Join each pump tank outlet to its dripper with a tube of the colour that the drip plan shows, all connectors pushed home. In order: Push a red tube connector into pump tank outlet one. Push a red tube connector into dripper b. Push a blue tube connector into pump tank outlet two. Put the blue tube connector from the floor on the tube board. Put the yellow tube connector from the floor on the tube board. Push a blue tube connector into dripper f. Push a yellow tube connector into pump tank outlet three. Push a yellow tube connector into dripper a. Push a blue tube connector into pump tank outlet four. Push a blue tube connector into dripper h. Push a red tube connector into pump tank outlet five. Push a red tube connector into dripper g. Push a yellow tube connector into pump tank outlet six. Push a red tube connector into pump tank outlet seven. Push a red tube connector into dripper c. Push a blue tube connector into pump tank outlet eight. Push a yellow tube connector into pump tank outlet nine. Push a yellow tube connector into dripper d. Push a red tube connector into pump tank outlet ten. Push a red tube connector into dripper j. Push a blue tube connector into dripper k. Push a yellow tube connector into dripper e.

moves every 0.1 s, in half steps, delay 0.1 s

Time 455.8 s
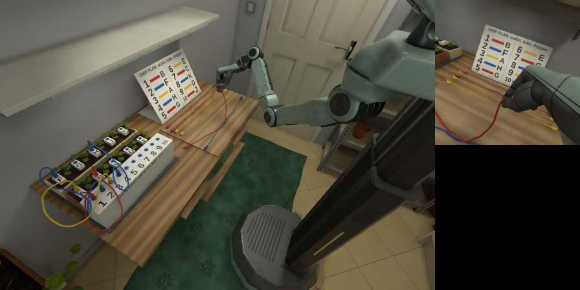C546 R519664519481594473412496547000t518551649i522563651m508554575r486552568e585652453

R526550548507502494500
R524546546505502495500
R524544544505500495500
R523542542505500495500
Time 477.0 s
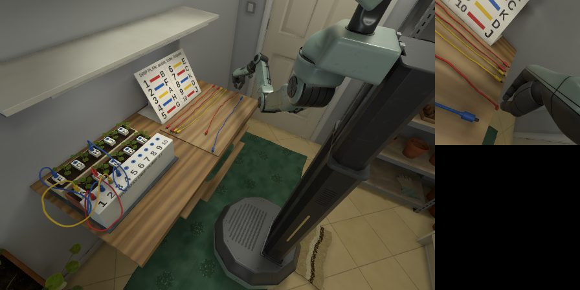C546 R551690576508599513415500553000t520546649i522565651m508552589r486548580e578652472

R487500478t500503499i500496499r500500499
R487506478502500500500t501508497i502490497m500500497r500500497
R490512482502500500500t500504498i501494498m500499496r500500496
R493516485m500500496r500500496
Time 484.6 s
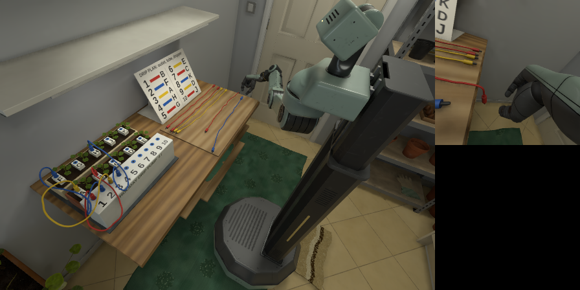C546 R567707589471595490438489578014t519533649i521580650m508552589r486548580e594654489

R465524469484490501500
R479514480490494502500
hold
hold
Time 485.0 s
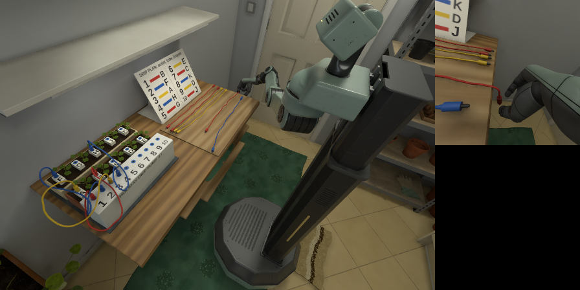C546 R562710584471594482434495575014t519533649i521580650m508552589r486548580e592652490

hold
R493502495t500502500i500498500
R487502488t500504499i500496499r500500499
R485504485t500502500i500499500r501500500
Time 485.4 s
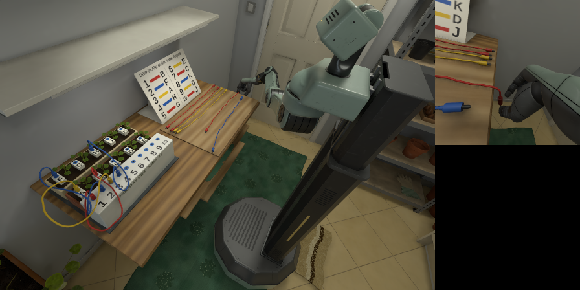C546 R560710583471594482435495575012t519534649i521578650m508552589r486548580e591656488

R485504487r501500500
Rr500500501
Rr499500500
hold
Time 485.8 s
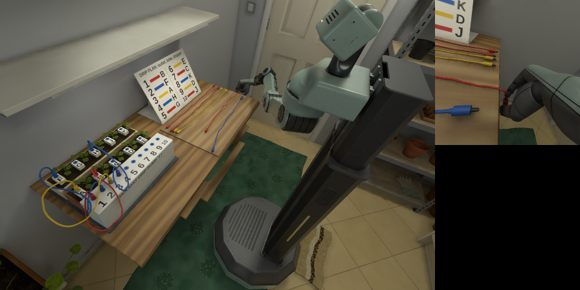C546 R558711581471594482434495575011t519535649i521578650m508552589r487548580e590659487

Rt500502500i500498500
Rt500505500i500495500
Rt500505500
Rt500505500i501495500
Rt500504500i501495500
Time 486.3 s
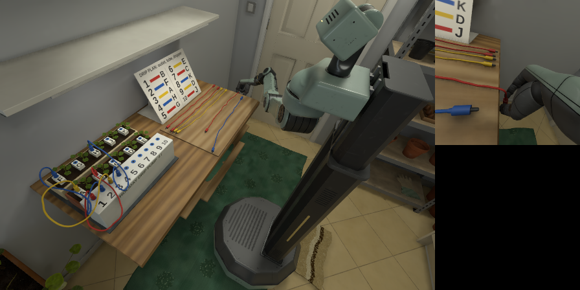C546 R559711581471594482434495575005t519539649i521574650m508552589r486548580e590659487

Rt500504500i501495500
Rt500501500i500499500
Rt500505498i500495498m500500499r500500499
Rt501508497i501492497m500500496r500500496
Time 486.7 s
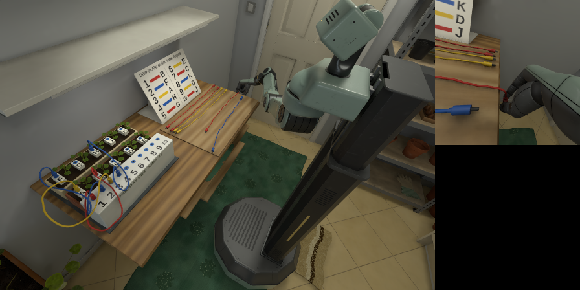C546 R559711581471594482434495575002t519541649i521571651m508552589r486548580e590659487

hold
Rt501508498m500500496r500500496
Rm500500496r500500497
Rm500500496r500500497
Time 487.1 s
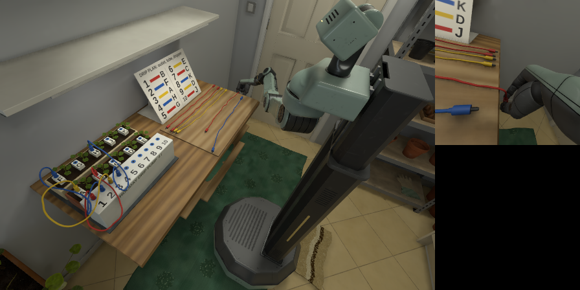C546 R559711581471594482434495575000t520542648i521570650m508553584r486549575e590659487

Rm500500496r500501497
hold
R500490500t501511497i502489497m500500496r500501497
R500468500t501514496i502487496r500501497
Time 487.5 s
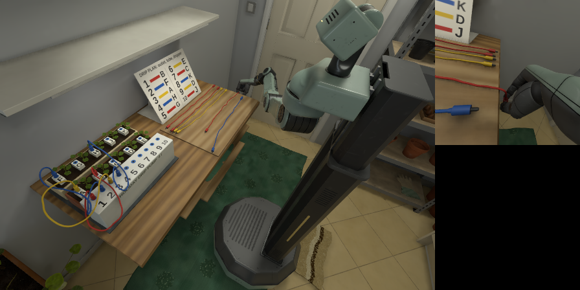C546 R559711581471594482434495575000t520542648i521570650m508553580r486549571e590659487

R500448502m500501497r500501497
R502440502i502486495r500501498
R500432502r500501499
R500422500498500500500
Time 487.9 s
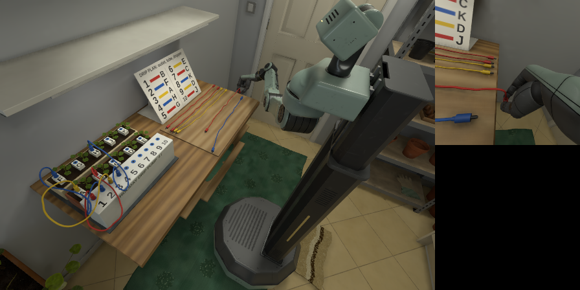C546 R559699582471594482435494575000t519543648i521570650m508554576r486551568e590657488

R496416493496498501500
R492414481495498503500
R485414468
R478422454496500503500
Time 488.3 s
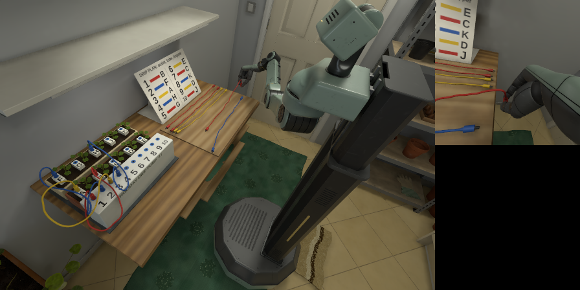C546 R558680579470593480434495575000t519543649i521570650m508554576r486551568e590655489

R473430440495500503500
R469432431493498504500
R466432427
R464434428495498503500
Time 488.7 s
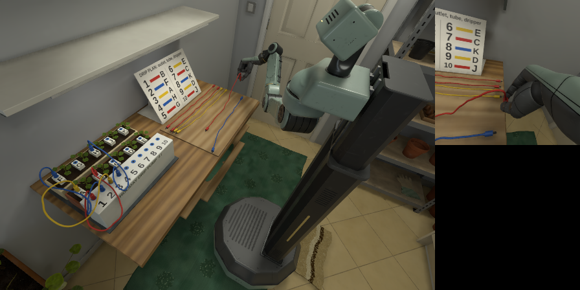C546 R552664566469592478435496575000t519543649i521570650m508554576r486551568e587661486

R466434427495500507500
R468434425501500514500
R467436423504502520500
R467436423503500522500
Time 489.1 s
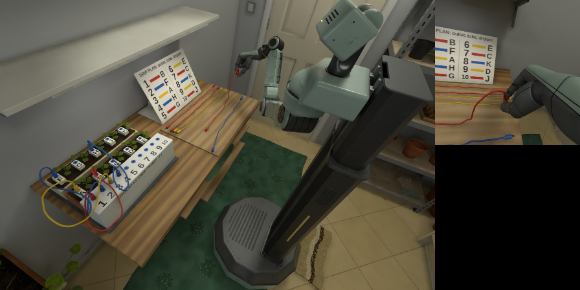C546 R544649549462590479436490576000t519543649i521570650m508554576r486551568e586667483

R465438423501498522500
R465438423500498520500
R465438423498496521500t502514496m500500499
R466438425496494519500
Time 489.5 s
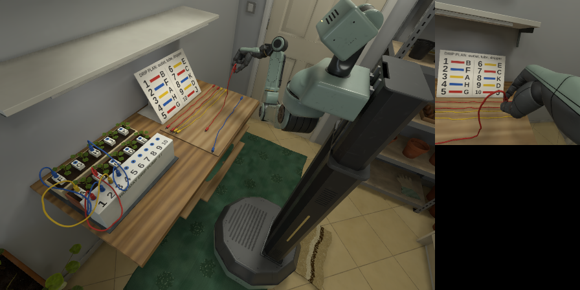C546 R536635533449584482438479576000t519543649i521570650m508554576r486551568e585670480

R464438426495494517500
R464436426495494515500
R464436426493492514500
R464436426492490512500
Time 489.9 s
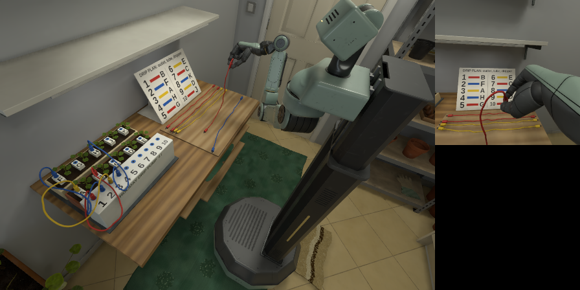C546 R528621516440577478439473574000t519543649i521570650m509554576r486551568e583668482

R464438426492490512500
R464438426490490510500
R471446439491492508500
R483470467
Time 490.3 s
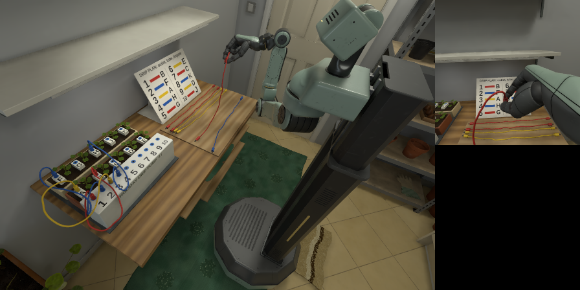C546 R520607499436571470436473572000t519543649i521570650m509554576r486551568e578662486

hold
R500500502
hold
hold
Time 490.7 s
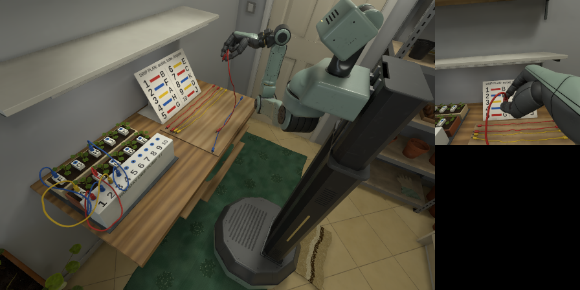C546 R519605497436570468435473571000t519543649i521570650m509554576r486551568e578661486

R500500500500498500500
R500498500
R500488500e500488500
R500474498t503514496i502487496e500474498
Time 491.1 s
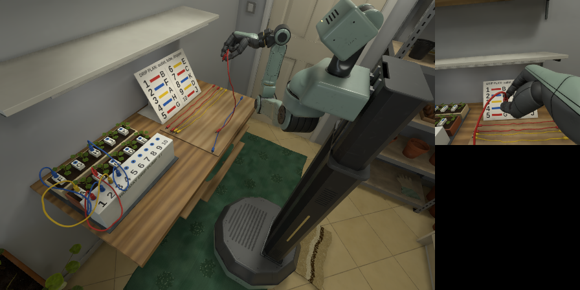C546 R519604497436570468435473571000t519543649i521570650m509554576r486551568e578660486

R500460498e500462500
R500450498e501452504
R500448500e501450504
R500454500e500454502
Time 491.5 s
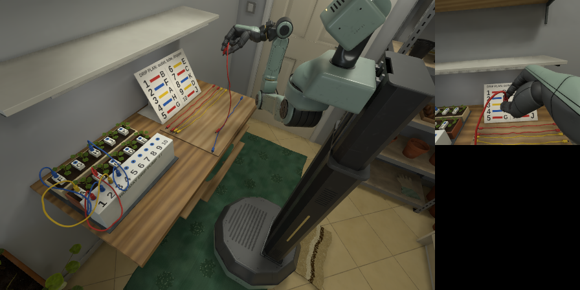C546 R519594497436570468435473571000t520543649i521570650m509554576r486551568e578650487

R500460500e500462500
R500460500e500462500
R500460500e500462500
R500464500e500464498
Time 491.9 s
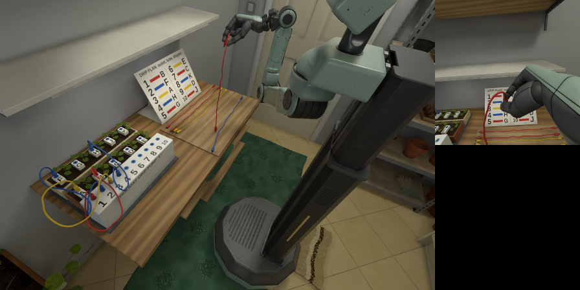C546 R519585497436570468435473571000t520543649i521570650m509554575r486551568e578640487

R500464500e500464498
R500466500e501468496
R500478498e501478494
hold
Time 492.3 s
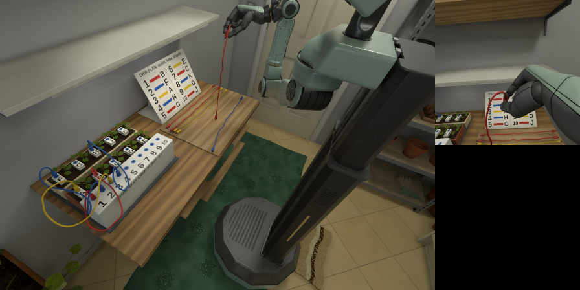C546 R519577497436570468435473571000t520543649i521570650m509554575r486551568e578634486

R500500500
hold
hold
hold
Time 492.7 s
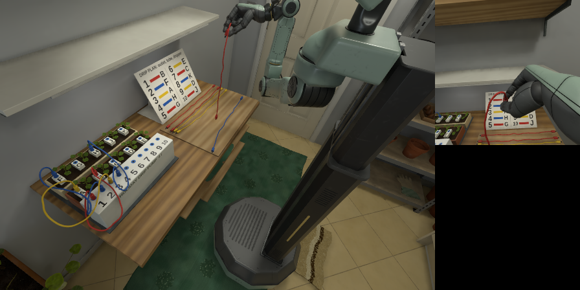C546 R519577497436570468435473571000t520543649i521570650m509554575r486551568e578634486

hold
hold
hold
hold
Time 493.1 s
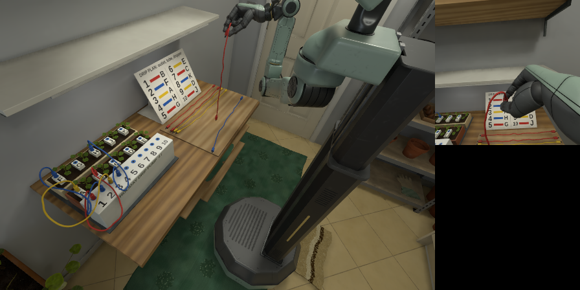C546 R519577497436570468435473571000t520543649i521570650m509554575r486551568e578634486

hold
hold
hold
hold
